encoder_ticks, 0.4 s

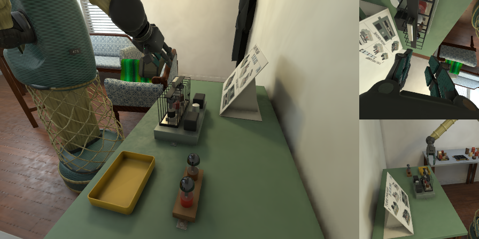R joints 137 8 19 94 37 -54 60, 766 41 277, -14 74 -66, -97 -23 -5, 42. Torso joints 575. Camera 1201 -476 440, -48 69 -54, 82 57 0
3608,2144,2269,3113,2473,1428,2733,42,575

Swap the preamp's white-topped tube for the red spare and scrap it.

3609,2013,2211,3025,2391,1388,2810,42,575
